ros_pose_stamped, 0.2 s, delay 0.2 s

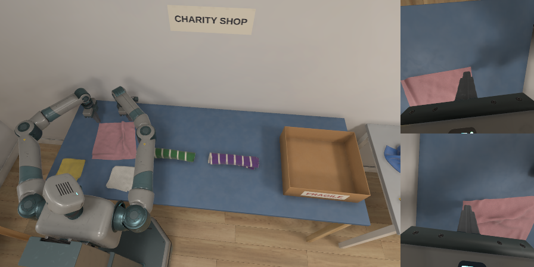R 760 32 880, 0 0 -100, -100 -8 0, 0. L 728 250 874, 0 0 -100, 100 9 0, 0. Base. Camera -157 -568 2245, 53 7 -85, 11 -99 -2
right_pose: {position: {x: 0.7596, y: 0.0322, z: 0.8795}, orientation: {x: -0.736, y: 0.677, z: 0.001, w: 0.000}}
right_gripper: {position: 0.0000}
left_pose: {position: {x: 0.7277, y: 0.2502, z: 0.8745}, orientation: {x: -0.675, y: -0.738, z: 0.001, w: 0.001}}
left_gripper: {position: 0.0000}
base: {forward: 0.0000, left: 0.0000, turn_left: 0.000}

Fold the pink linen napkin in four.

right_pose: {position: {x: 0.7608, y: 0.0326, z: 0.8695}, orientation: {x: -0.739, y: 0.674, z: 0.001, w: 0.000}}
right_gripper: {position: 0.0005}
left_pose: {position: {x: 0.7279, y: 0.2505, z: 0.8661}, orientation: {x: -0.675, y: -0.738, z: 0.001, w: 0.001}}
base: {forward: -0.0001, left: 0.0002, turn_left: 0.000}
